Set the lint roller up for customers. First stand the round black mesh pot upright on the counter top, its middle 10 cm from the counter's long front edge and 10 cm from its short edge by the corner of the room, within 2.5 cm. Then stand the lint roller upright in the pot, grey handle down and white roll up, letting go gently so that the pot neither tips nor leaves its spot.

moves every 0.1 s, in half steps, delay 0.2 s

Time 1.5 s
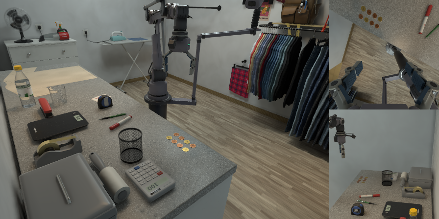C527 R516561461501600498408502540106

hold
R491504487
R477508464497500503500
R462512440490502506500
R450514424482502510500
R444516416474502512500
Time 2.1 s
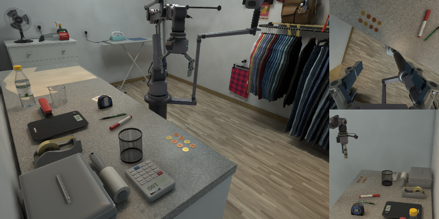C527 R513563456500600496409502540106

R442518415469504516500
R445520415466504519500
R445520415465504517500
R447522417465504517500
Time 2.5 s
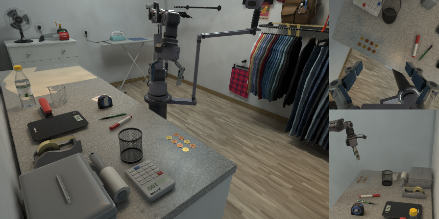C527 R500567438489597477410500543106

R447526417465504517500
R449532420466504516500
R450540421471502515500
R458544433478502511500
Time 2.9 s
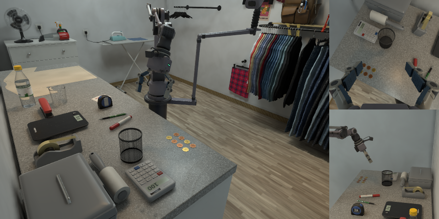C527 R488572419476585454411500545106

R469546452487502506500
R485534473494500502500
R495514491
hold
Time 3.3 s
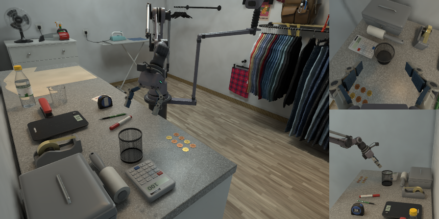C527 R480582406470577443411500546106

hold
R495516488500500500493
R488536476
R481550469
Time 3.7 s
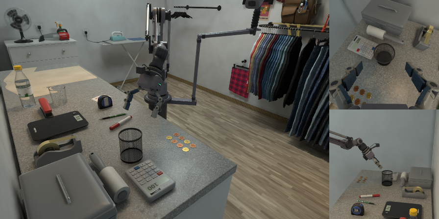C527 R479583406470576443411500546106

R480558465
R481556466
R485552471
R489542478
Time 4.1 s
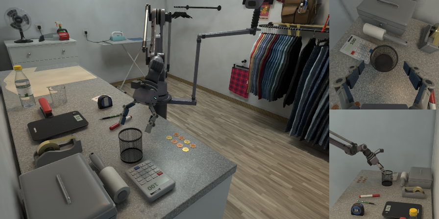C527 R475595398470576443411500546099

R491528484
R495514491
hold
hold
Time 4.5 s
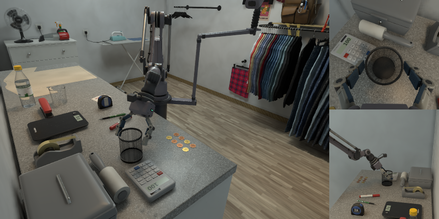C527 R473603394470576443411500546099

hold
R500500500500500500476
hold
hold
hold
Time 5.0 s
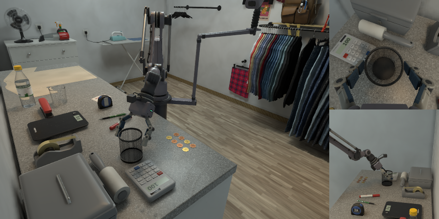C527 R473603394470576443411500546086

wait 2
R503492500
R503478500
R504462499
R507446499
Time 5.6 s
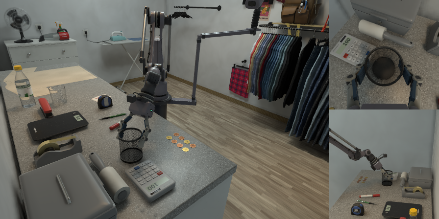C527 R473603394470576443411500546078

R520438499
R540438497500498500500
R565450496500494500500
R590472494500490500500
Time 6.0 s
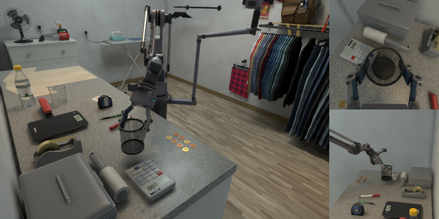C527 R476590393470577443411500546078

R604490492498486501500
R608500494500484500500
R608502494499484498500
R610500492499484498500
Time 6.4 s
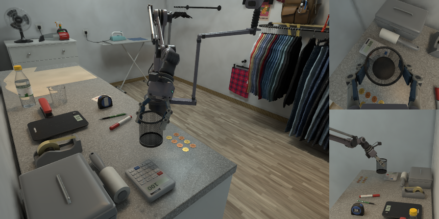C527 R497584392475576441408499539078

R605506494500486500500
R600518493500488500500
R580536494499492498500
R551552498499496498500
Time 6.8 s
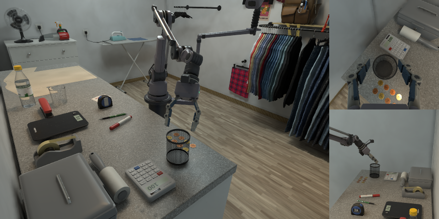C527 R518585390481576438404499529075

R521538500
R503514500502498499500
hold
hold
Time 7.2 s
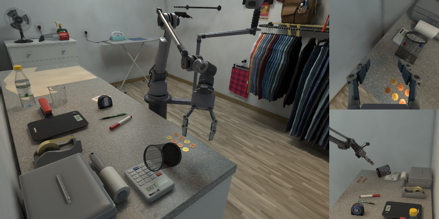C527 R530594390483576437403500526075

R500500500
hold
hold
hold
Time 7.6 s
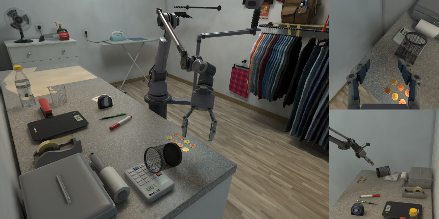C527 R530594390484576437403500525075

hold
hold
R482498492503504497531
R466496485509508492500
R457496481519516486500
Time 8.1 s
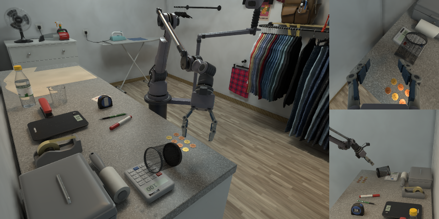C527 R530594389484577438403500525075

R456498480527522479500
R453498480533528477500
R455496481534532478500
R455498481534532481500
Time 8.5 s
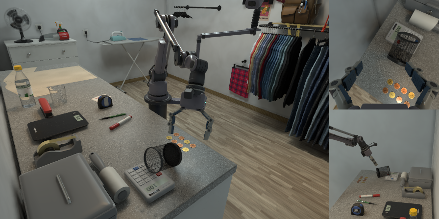C527 R519593385487589457410508542106

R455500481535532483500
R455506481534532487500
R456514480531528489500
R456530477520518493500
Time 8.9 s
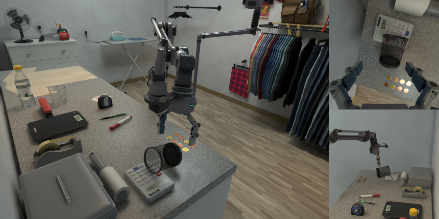C527 R510593381492598481422506563106

R459546477509510498500
R469552482503504500500
R478550487
R491540492
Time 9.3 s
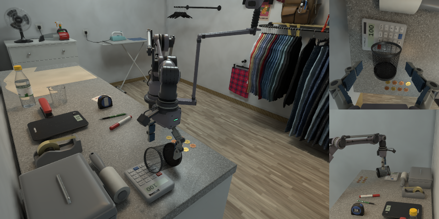C527 R500600377495600495431500572106

R495530494
R497516497
hold
hold
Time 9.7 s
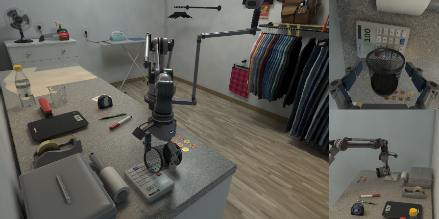C527 R498609375495600495431500572106

R500500500500500500467
hold
hold
hold
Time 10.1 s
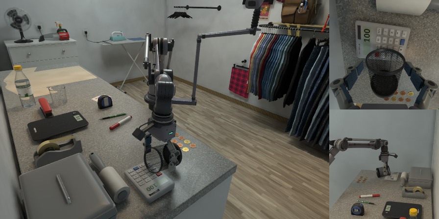C527 R498609375495600495431500572084

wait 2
R500496500
R500484500
R500470500
R504458502495498504500
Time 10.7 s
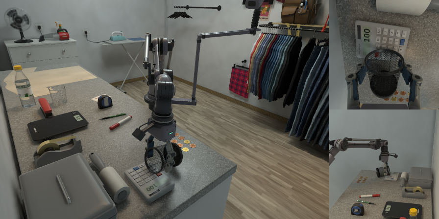C527 R498608375495600495431500572077

R510448505488498508500
R519454507478496517500
R529464512466494524500
R534478515458494531500
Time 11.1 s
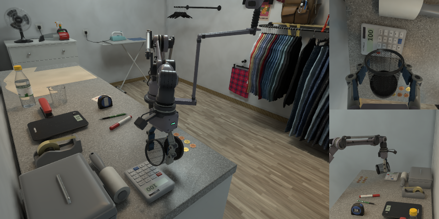C527 R499600376492599491430501572077

R534488515458492534500
R536492514458492534500
R536494517458494534500
R536494517459494535500
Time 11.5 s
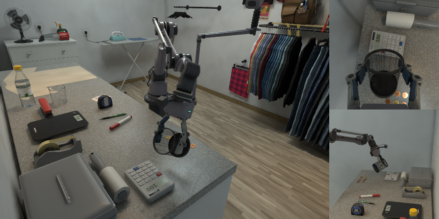C527 R506594378472588462426505567077

R536494517459496535500
R536494517459496535500
R537496515460496537500
R538496517462498536500
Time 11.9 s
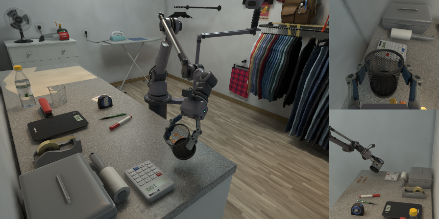C527 R514593382453561436422505562077

R544498520465498533500
R548510522477500522500
R545524522488500510500
R532536515495500504500
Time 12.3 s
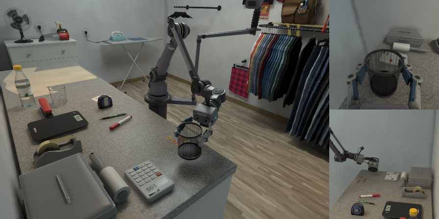C527 R525593386443523421419501559077

R518540508
R505534503
R501524502
R500512500
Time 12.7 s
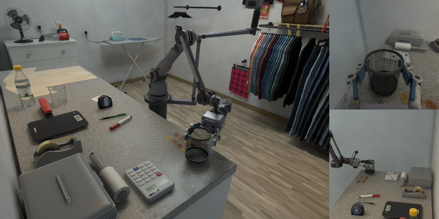C527 R531600389442518420419500559077

hold
hold
hold
R500500500500500500529
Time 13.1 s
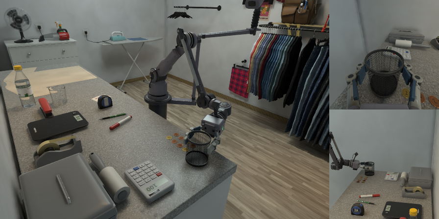C527 R531603389442519421419500559077

hold
hold
hold
hold
hold
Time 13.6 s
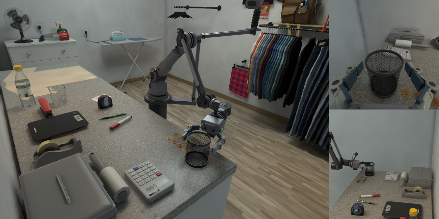C527 R531603389442519421419500559106

R504488505
R512466516
R514442528
R508420533499502496500
R484422524498504483500
